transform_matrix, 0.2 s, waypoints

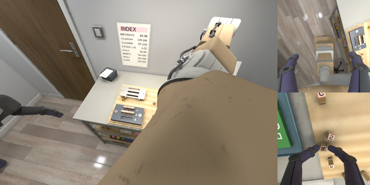R -12 -593 47, 0 0 -100, 99 15 0, 21, tips 0 -19 146, 0 19 147. L 347 -2 409, 0 0 -100, 0 -100 0, 126, tips 0 75 146, 0 -74 147. Base. Head -60 50. Camera 52 -71 696, 32 -56 -77, -87 -50 0
right matrix: -0.146 0.989 0.004 -0.012 0.989 0.146 0.001 -0.593 0.001 0.004 -1.000 0.047; gripper: 0.021; thumb: 0.000 -0.019 0.146; index: 0.000 0.019 0.147
left matrix: 1.000 0.000 -0.002 0.347 0.000 -1.000 0.001 -0.002 -0.002 -0.001 -1.000 0.409; gripper: 0.126; thumb: 0.000 0.075 0.146; index: 0.000 -0.074 0.147
base: 0.000 0.000 0.000
head: -1.047 0.871

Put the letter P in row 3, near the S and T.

right matrix: -0.146 0.989 0.004 -0.013 0.989 0.146 0.001 -0.594 0.001 0.004 -1.000 0.046; gripper: 0.010; thumb: 0.000 -0.014 0.146; index: 0.000 0.013 0.147
left matrix: 1.000 0.000 -0.001 0.347 0.000 -1.000 0.002 -0.002 -0.001 -0.002 -1.000 0.409
head: -1.045 0.871
